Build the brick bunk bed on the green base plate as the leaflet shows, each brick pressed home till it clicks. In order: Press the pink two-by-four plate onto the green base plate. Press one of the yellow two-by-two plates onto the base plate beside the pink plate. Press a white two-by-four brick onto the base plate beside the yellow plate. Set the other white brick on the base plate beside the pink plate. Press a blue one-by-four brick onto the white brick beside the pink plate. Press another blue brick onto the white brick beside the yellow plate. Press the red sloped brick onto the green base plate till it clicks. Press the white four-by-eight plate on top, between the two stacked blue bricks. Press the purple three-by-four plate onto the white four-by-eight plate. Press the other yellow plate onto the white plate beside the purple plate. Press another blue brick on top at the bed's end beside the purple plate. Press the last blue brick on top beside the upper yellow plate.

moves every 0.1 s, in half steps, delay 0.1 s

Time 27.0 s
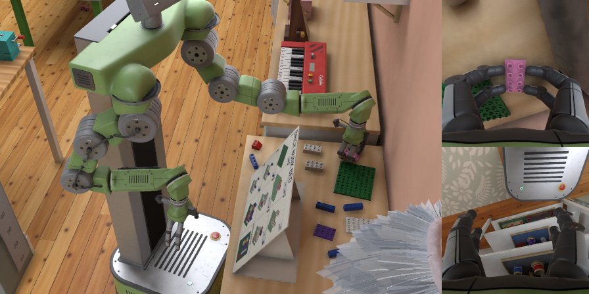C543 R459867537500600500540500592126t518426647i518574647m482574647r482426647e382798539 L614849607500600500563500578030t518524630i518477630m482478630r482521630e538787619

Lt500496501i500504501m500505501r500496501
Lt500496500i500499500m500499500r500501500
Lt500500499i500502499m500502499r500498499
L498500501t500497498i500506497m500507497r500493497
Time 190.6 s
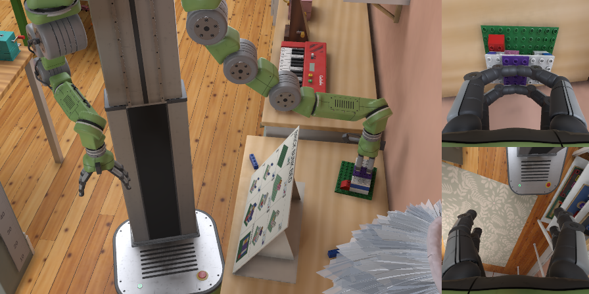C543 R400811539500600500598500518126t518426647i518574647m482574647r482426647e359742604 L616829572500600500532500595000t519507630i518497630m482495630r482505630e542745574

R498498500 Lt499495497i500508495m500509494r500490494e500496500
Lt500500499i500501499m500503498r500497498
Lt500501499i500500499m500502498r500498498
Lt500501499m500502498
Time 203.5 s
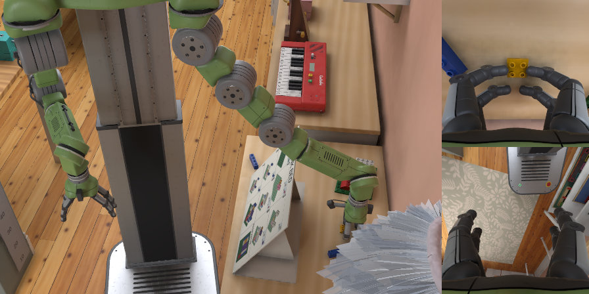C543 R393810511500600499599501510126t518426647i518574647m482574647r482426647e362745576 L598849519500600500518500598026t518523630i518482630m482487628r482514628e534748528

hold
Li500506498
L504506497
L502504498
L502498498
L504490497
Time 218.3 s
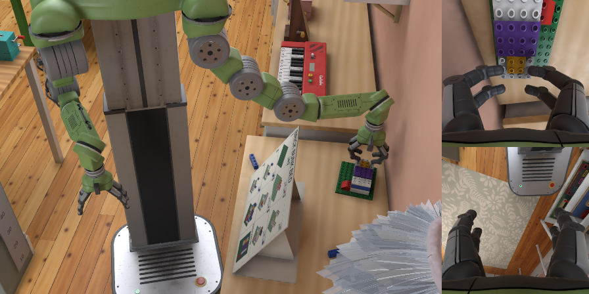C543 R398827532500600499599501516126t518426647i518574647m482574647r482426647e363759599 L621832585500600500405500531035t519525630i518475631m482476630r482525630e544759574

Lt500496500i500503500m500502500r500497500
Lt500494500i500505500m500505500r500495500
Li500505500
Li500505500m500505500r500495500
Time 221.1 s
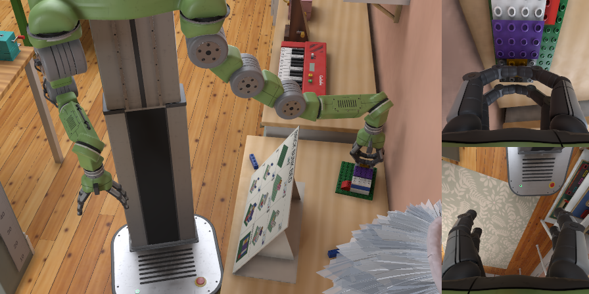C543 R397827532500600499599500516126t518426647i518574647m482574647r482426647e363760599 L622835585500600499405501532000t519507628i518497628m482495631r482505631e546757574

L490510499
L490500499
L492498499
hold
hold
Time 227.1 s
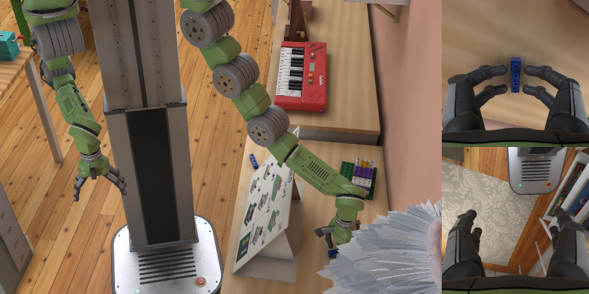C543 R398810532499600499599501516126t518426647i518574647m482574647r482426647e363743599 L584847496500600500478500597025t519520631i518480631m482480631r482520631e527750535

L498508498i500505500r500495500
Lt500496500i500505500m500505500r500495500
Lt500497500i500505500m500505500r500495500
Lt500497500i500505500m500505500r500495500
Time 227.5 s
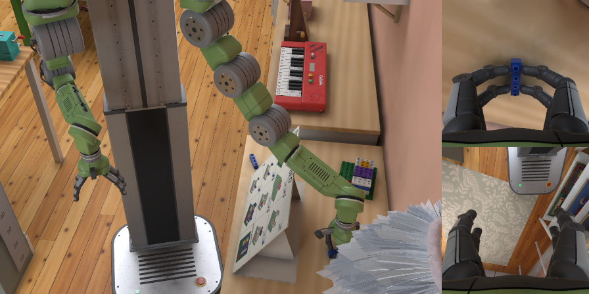C543 R398810532499600499599501516126t518426647i518574647m482574647r482426647e363742599 L584847496500600500478500597013t519515631i518486631m482486631r482514631e528749535

Lt500501499i500501499m500501499r500499499
Lt500498497i500506496m500506496r500494496
Lt500494495i500511493m500511493r500488493
Lt500491494i500514491m500515491r500485491
L498488498i500513493
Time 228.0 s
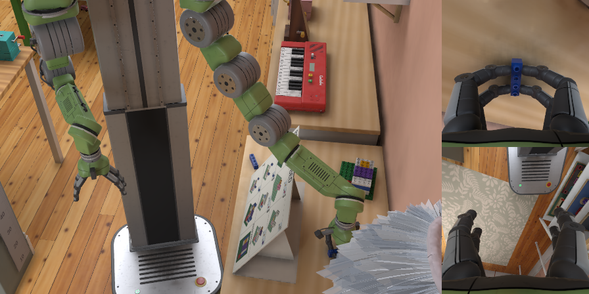C543 R398810532499600499599501516126t518426647i518574647m482574647r482426647e363743599 L584848496500600500478500597011t519515629i518488629m482487630r482514630e528749535

L502474504t499492496m500514493
L521464526500502500500
L541458552500506500500
L552462575500516500500
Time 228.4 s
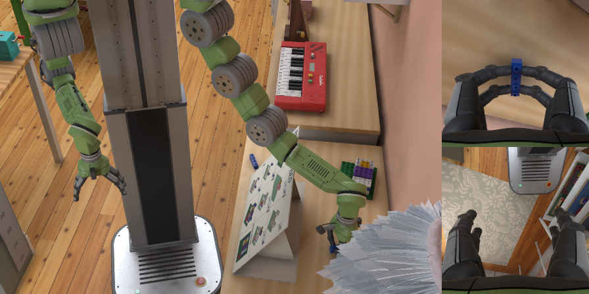C543 R398810532500600500599501516126t518426647i518574647m482574647r482426647e363742599 L589840502501600500480500598011t518514629i518488629m482487630r482514630e526752540

L551472589502524500500
L544478596502530500500
L538480599502536500500
L534482599502538500500
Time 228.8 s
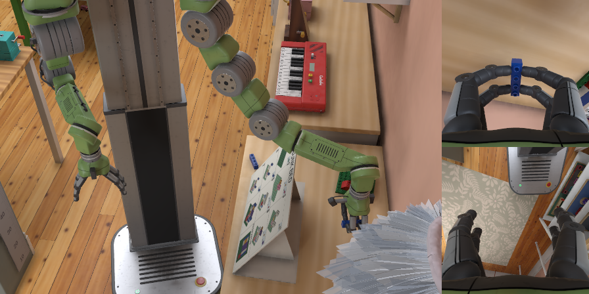C543 R398810532499600499599501516126t518426647i518574647m482574647r482426647e363743599 L600834523500600500502500600011t518514629i518488629m482487630r482514630e528753549

L532484601502536500500
L532486601502532500500
L532488601502530500500
L530488593502520500500
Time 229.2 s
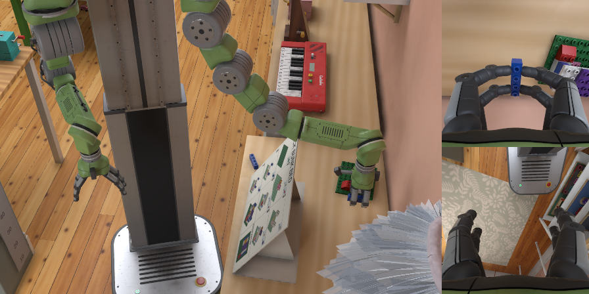C543 R398810532500600499599501516126t518426647i518574647m482574647r482426647e363743599 L607831543500600500524500597011t518514629i518488629m482487630r482514630e532753558

L526488580502510500500
L522492556
L513496533
L505498514
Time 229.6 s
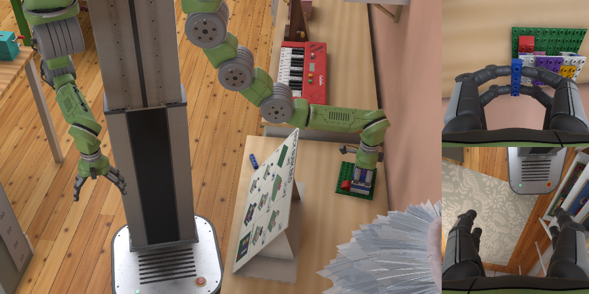C543 R398810532499600499599501516126t518426647i518574647m482574647r482426647e363743599 L613829560500600500531500595011t518514629i518488629m482487630r482514630e536750563

hold
L496498498
hold
Lm499514491r499485491
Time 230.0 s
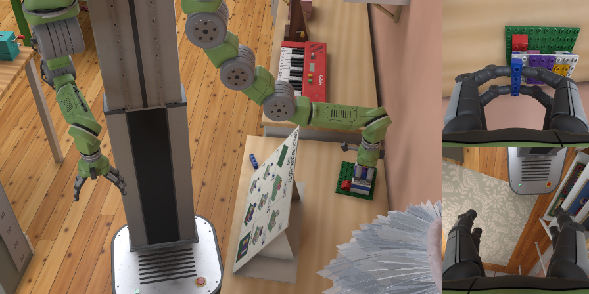C543 R398810532499600499599501516126t518426647i518574647m482574647r482426647e363743599 L613829560500600500531500595011t518514629i518488629m482487630r482514630e536750563

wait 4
L496498496
hold
Lt501493497i499513493m499514492r499485491
hold
hold
L496508498500498500500
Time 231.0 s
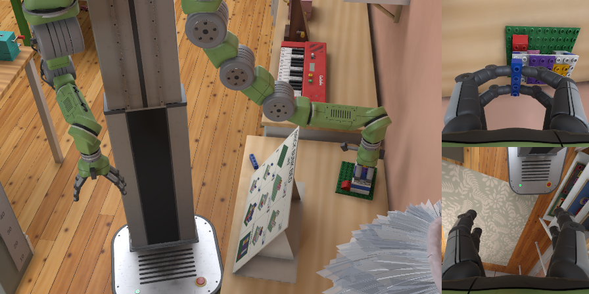C543 R398810532499600499599501516126t518426647i518574647m482574647r482426647e363743599 L613829560500600500531500595011t519514630i518488630m482487630r482514630e536750563

L494516499500496502500
L494514499
L496510498
L496508498
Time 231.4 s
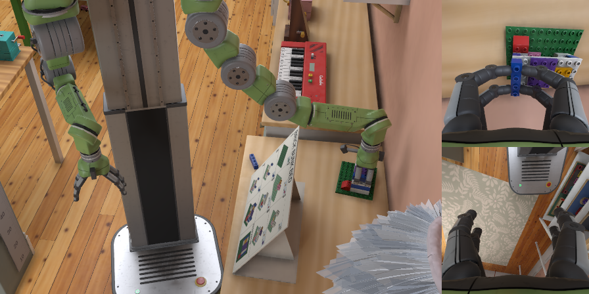C543 R398810532499600499599501516126t518426647i518574647m482574647r482426647e363743599 L613832560499600500529500596011t519514630i518488630m482487630r482514630e537749563

L498504498
L496502498
hold
L496502496
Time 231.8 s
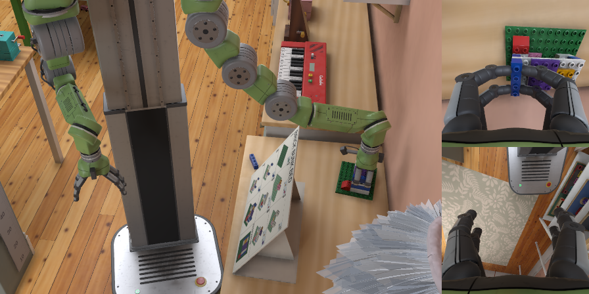C543 R398810532499600499599501516126t518426647i518574647m482574647r482426647e363743599 L613833560499600500529500596011t519514630i518488630m482487630r482514630e538749563

hold
L496502498
hold
hold
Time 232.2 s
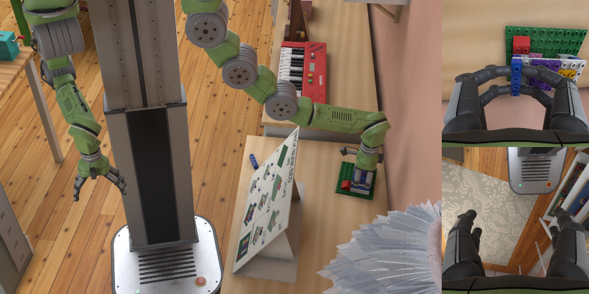C543 R398810532499600499599501516126t518426647i518574647m482574647r482426647e363743599 L613834560500600500529500596011t519514630i518488630m482487630r482514630e538749563

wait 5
L498500500
hold
hold
hold
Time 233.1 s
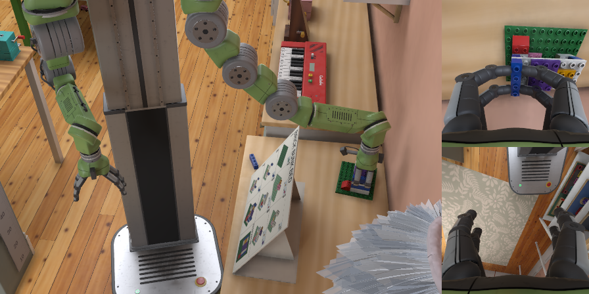C543 R398810532499600499599501516126t518426647i518574647m482574647r482426647e363743599 L613834560500600500529500596011t519514630i518488630m482487630r482514630e538748563

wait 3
Lt500488493i499520487m499521485r499478484
L498500498t500483490i499526481m499527479r499472478
L496500500t500483489i499527480m499527478r499471477
Lm499527478r499471477
L494500497i499527479m499527478r499471477
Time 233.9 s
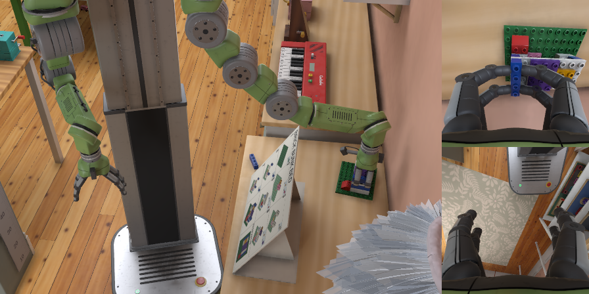C543 R398810532499600499599501516126t518426647i518574647m482574647r482426647e363743599 L613834561500600500529500596011t520514630i518487630m482487629r482514630e538748563

Lm499527478r499471477
L493500495
L495500494
L498504498
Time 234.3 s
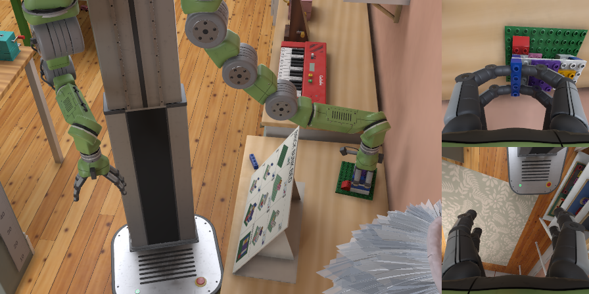C543 R398810532500600499599501516126t518426647i518574647m482574647r482426647e363743599 L613834560500600500529500596011t520514630i518487630m482487629r482514630e538749563

L496508500
L494512501
L494516499
L494518499
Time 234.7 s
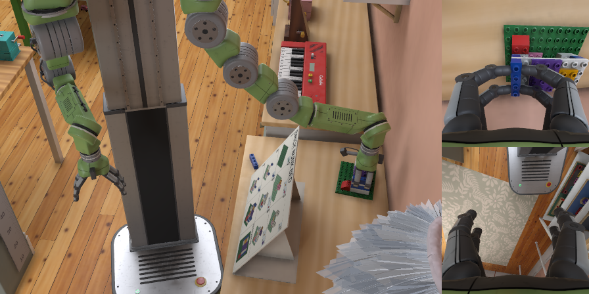C543 R398810532500600499599500516126t518426647i518574647m482574647r482426647e363743599 L613835560500600500529500596011t520514630i518487630m482487629r482514629e539747563

L492520499
L490520499
Lt498483488i500528479m500527480r500471479
L488520499500500502500
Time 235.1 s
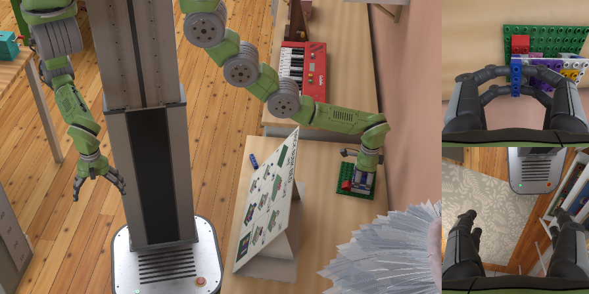C543 R398810532500600499599500516126t518426647i518574647m482574647r482426647e363743599 L614835560501600500529500596011t519514629i518487629m482487629r482514629e540747563

hold
hold
L490508501t501485491i500522486m500522487r500477486
L490500501t501495497i500509496m500509496r500491496
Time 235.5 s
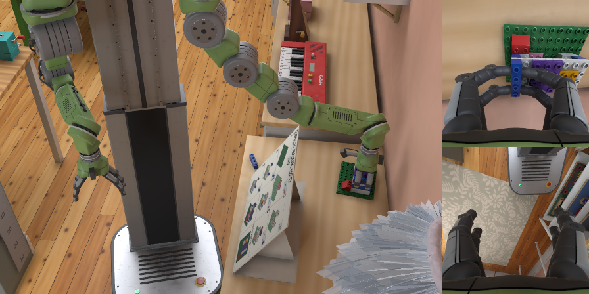C543 R398810532500600499599501516126t518426647i518574647m482574647r482426647e363743599 L614835560501600500529500596011t517514630i518487629m482487629r482514629e540747563

L490498499t500501500i500500501m500501500r500499500
Li500499500m500499500r500501500
Lt500502500i500498500m500498500r500502500
hold
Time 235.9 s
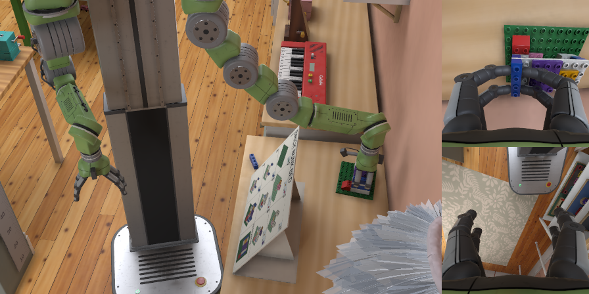C543 R398810532499600499599501516126t518426647i518574647m482574647r482426647e363743599 L613835560500600500529500596014t517516630i518486630m482486629r482515630e538748563

Lt500501500
L498498498
Li500499500m500499500
L498492498t500502500i500498500m500498500r500502500
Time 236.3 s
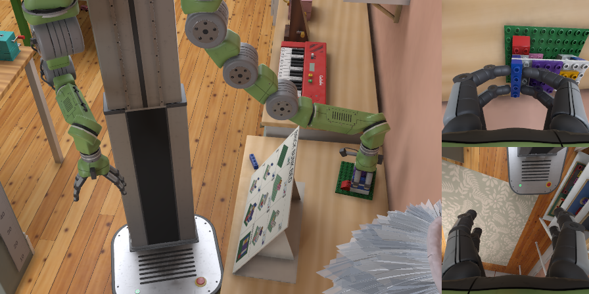C543 R398810532499600499599501516126t518426647i518574647m482574647r482426647e363743599 L613835560499600500529500596016t517517630i518485630m482485629r482516630e539748563

L496484498t500500499
L496474498t501501500i500496500m500497500r500503500
L496470498500498498500t501501500i500496500m500497500
L498472498500496498500t501502501m500497501r500502501
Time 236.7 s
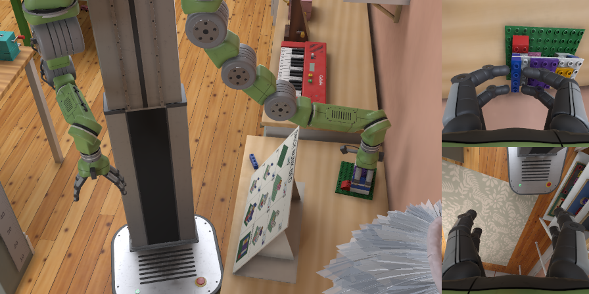C543 R398810532499600499599501516126t518426647i518574647m482574647r482426647e363743599 L613830560500600500529500596020t517518630i518482630m482482629r482519630e536750563

L496480498500494500500t501502501
Li500499501m500498501
Lr500501500
Lt500501500
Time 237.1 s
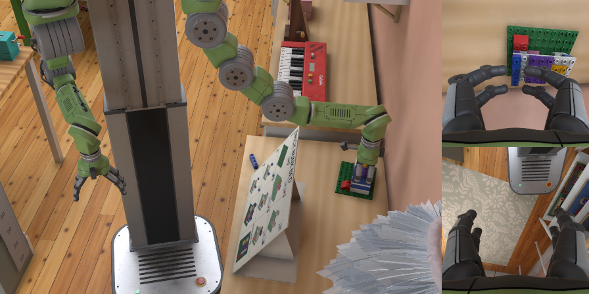C543 R398810532499600499599501516126t518426647i518574647m482574647r482426647e363743599 L613828560500600500526500597024t518520631i518480631m482480630r482520631e536750563

L496498498
hold
B499500501
B492503504
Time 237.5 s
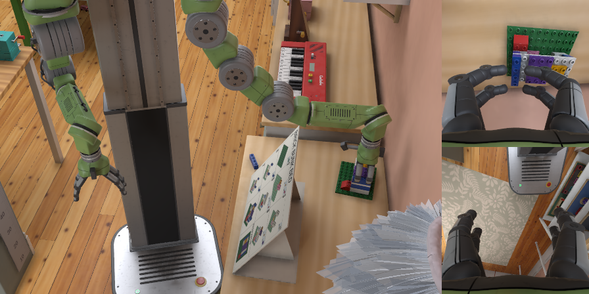C543 R398810532500600500599501517126t518426647i518574647m482574647r482426647e363743599 L613828561500600500526500597025t518520631i518480631m482480630r482520630e536750563

B480507509
B466512514
B456515518
R505496518 B449518519
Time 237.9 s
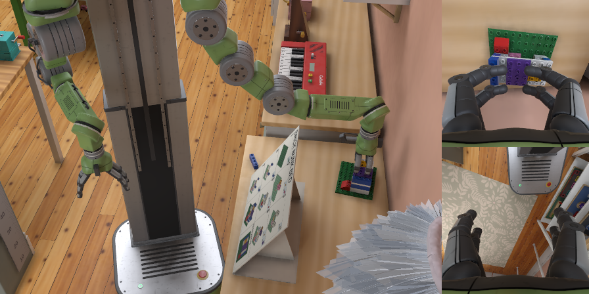C543 R402811545500600500598500521126t518426647i518574647m482574647r482426647e361742609 L615828584501600501521499598025t518520631i518480631m482480630r482520630e540749582

B449518519
R504498508 B455516517
B467512514
R496504486502500498500 B481507508
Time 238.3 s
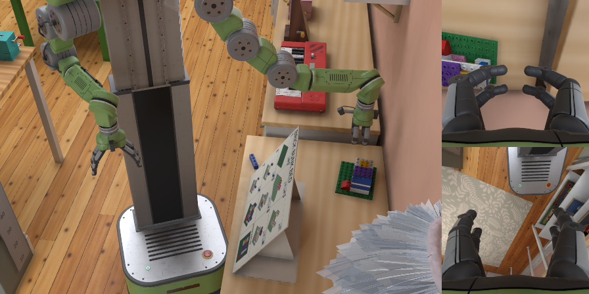C543 R408810566499600498597501526126t518426647i518574647m482574647r482426647e361742624 L619828615500600499516501599025t518520631i518480631m482480630r482520630e543749608

L496496482 B492503504
B489505505
B477511511
B463517516
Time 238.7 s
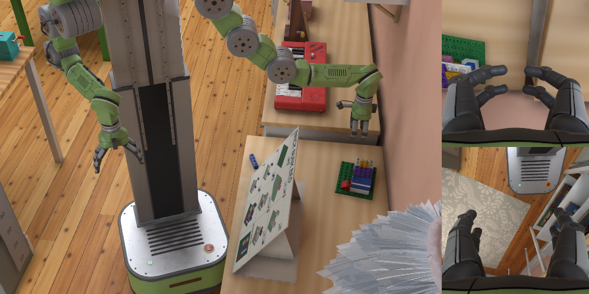C543 R410811568500600501596499528126t518426647i518574647m482574647r482426647e362742630 L619828623500600502514498599025t518520631i518480631m482480630r482520630e544749617

R502494522 B453521520
B449523521
B453522520
B462518516
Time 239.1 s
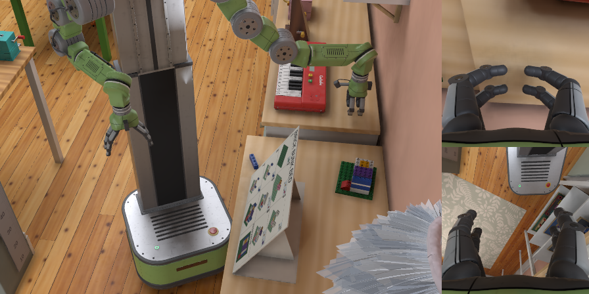C543 R416810595500600498594501534126t518426647i518574647m482574647r482426647e364741648 L622828662500600499508501600025t518520631i518480631m482480630r482520630e547749646

B475511511
B490504505
hold
hold
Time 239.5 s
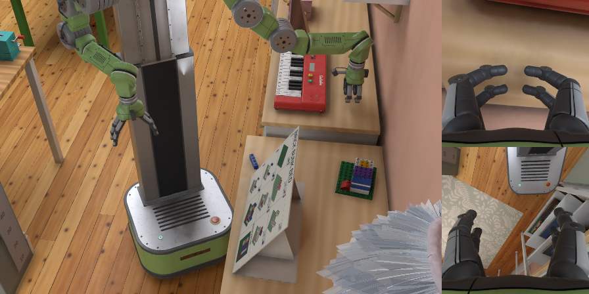C543 R417811596500600500594500535126t518426647i518574647m482574647r482426647e367742654 L622828666500600500507500600025t518520631i518480631m482480630r482520630e547749655

hold
hold
hold
hold
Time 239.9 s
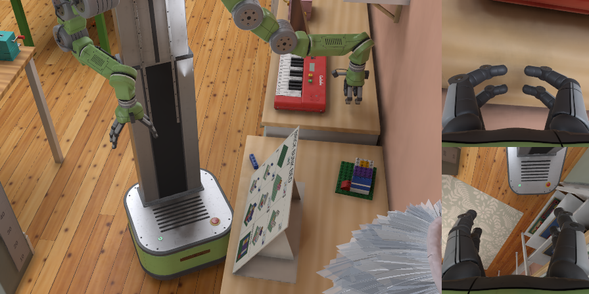C543 R417810597500600499593500536126t518426647i518574647m482574647r482426647e365742653 L622828667500600500507500600025t518520631i518480631m482480630r482520630e548749655

hold
hold
hold
L501496474500504500500
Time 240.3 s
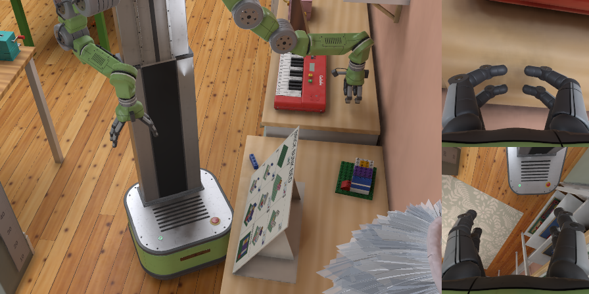C543 R417811597500600500593500535126t518426647i518574647m482574647r482426647e365742654 L622828667500600500507500600025t518520631i518480631m482480630r482520630e547749656

L499492448500510500500
L492492417500518500500
L482494394500524500500
L469496386500528500500
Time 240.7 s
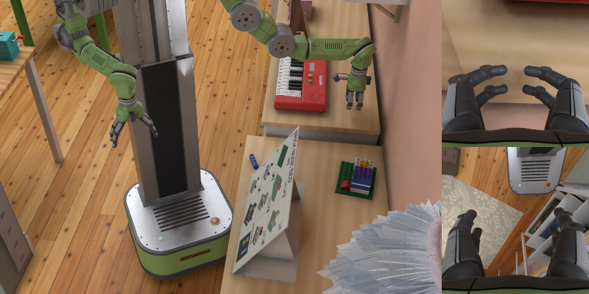C543 R417811597500600500593500536126t518426647i518574647m482574647r482426647e365742654 L620827647500600501522499598025t518520631i518480631m482480630r482520630e544751648

L454498391500530500500
L442500398500532500500
L431504405498534500500
L420506414498536502500
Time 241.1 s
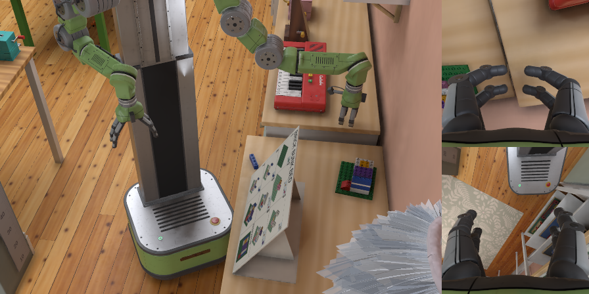C543 R417811597500600500593500536126t518426647i518574647m482574647r482426647e365742653 L607827624501600501546499589025t518520631i518480631m482480630r482520630e533757641

L413504423500538502500
L406506431498538500500
L399508440498538500500
L394508450500538502500
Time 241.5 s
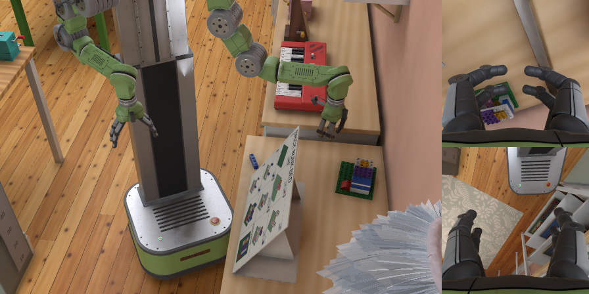C543 R417811597500600500593500536126t518426647i518574647m482574647r482426647e365742653 L588829611501600500567499574025t518520631i518480631m482480630r482520630e516763639

L392508455500538502500
L389510463498536502500
L386510469498534502500
L386508475500534502500
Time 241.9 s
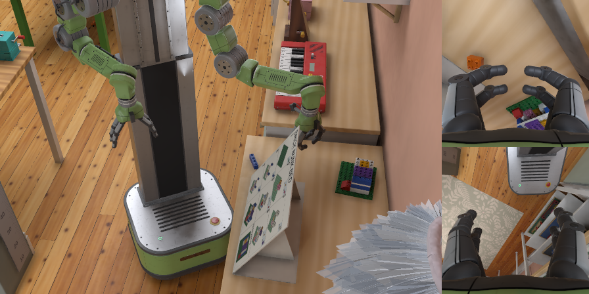C543 R417811597500600500593500536126t518426647i518574647m482574647r482426647e365742653 L561831602501600501586499550025t518520631i518480631m482480630r482520630e499765645

L385508481500534502500
L383510485500530502500
L385510489498526502500
L394510494498522502500
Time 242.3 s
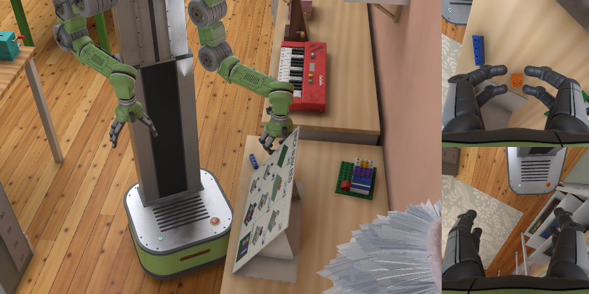C543 R417811597500600500593500536126t518426647i518574647m482574647r482426647e365742653 L538832599501600501595499532025t518520631i518480631m482480630r482520630e487765656

L408510497500518502500
L436514498500510502500
L464518499
L484512498
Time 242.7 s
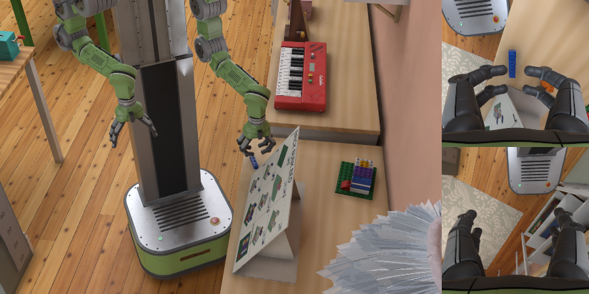C543 R417811597500600500593500536126t518426647i518574647m482574647r482426647e365742653 L523835599501600501597499523025t518520631i518480631m482480630r482520630e485763664

hold
hold
hold
hold
hold
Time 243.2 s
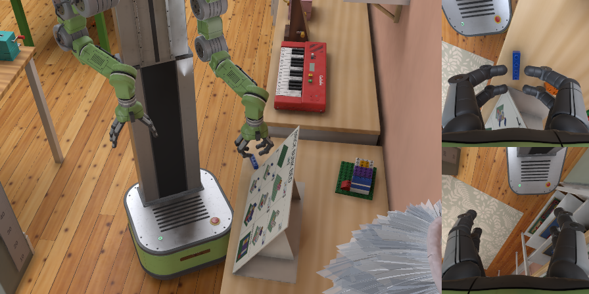C543 R417811597500600500593500536126t518426647i518574647m482574647r482426647e365742653 L523835598500600500597500524025t518520631i518480631m482480630r482520630e485763665

hold
hold
L502502500
L504502502
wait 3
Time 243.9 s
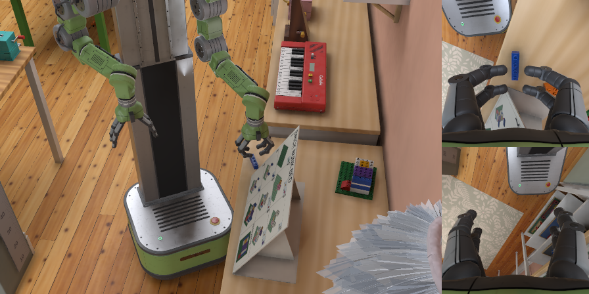C543 R417811597500600500593500536126t518426647i518574647m482574647r482426647e365742653 L523836599500600500597500524025t518520631i518480631m482480630r482520630e485763665

L500518502
L500538504
L502542504
L502536500
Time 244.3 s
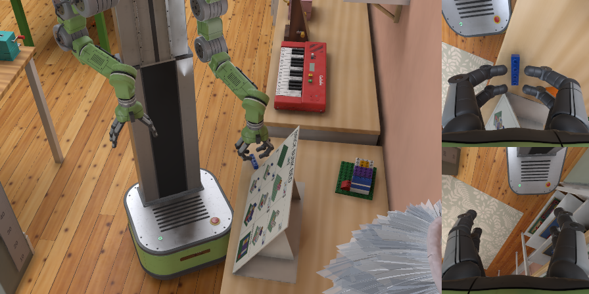C543 R417811597500600500593500536126t518426647i518574647m482574647r482426647e365742653 L523842599500600501597500524025t518520631i518480631m482480630r482520630e485764664

L500530500
L498522500t500497500i500503500m500503500r500497500
L500512500t500495500i500505500m500505500r500495500
L500508502t500495500i500505500
